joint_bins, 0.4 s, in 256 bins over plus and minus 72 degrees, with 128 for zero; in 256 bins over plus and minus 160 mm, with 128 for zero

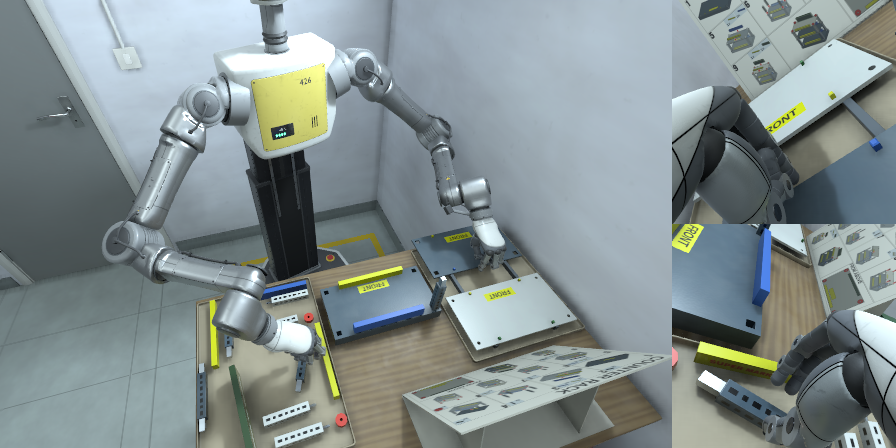R joints 30 51 -36 103 71 -60 -16, 622 -252 55, -4 4 -100, 57 82 1, 29, tips 15 28 134, 25 74 135, 7 74 135, -11 43 72. L joints 15 48 -31 104 26 -46 30, 652 329 33, 20 -5 -98, -95 24 -21, 0, tips 22 -47 87, 19 -50 134, 7 -47 80, -11 -44 71. Torso joints 826. Base. Camera 1001 -354 871, -62 34 -71, 50 87 -2

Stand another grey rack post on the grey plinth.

128 127 128 125 131 128 125 72 128 128 128 128 128 128 128 128 128 128 128 128 128 128 128 128 128 128 128 0 128 128 128 128 128 128 128 128 128 128 128 128 128 128 128 128
